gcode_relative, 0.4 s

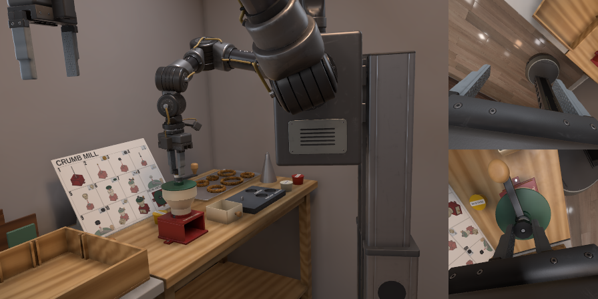R 476 -190 218, 0 0 -100, -86 51 0, 29. L 463 429 546, 0 0 -100, 0 -100 0, 110. Base. Camera 57 1052 539, 20 -96 -20, -98 -19 -6

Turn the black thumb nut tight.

T1 G91 G1 X0.3 Y-0.2 Z-0.1 A0.4 B-0.1 C-30.7 S0.5
